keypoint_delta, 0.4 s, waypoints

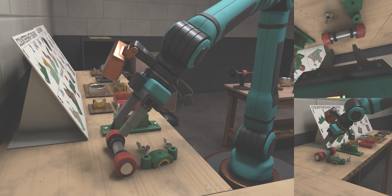R -49 225 510, -60 78 -19, 29 -1 -96, 58. Camera 310, 1 30 95, 100 -3 0

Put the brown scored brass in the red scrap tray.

R531442595504503501504504501
